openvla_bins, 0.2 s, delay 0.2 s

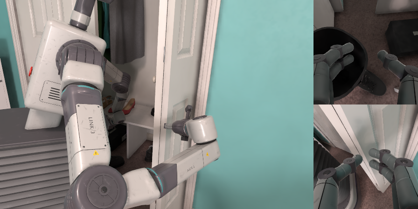R 67 95 892, -32 9 94, 94 17 30, 10, tips 0 -14 146, 12 13 147, -12 13 147. L -419 205 1719, -64 47 60, 54 -28 79, 42, tips 0 30 145, 12 -29 147, -12 -29 147. Camera 1153, 5 -93 -36

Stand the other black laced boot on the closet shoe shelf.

128 128 128 128 128 128 22 128 128 128 128 128 128 128 128 128 125 134 132 128 128 128 55 128 126 128 128 128 128 128 130 128
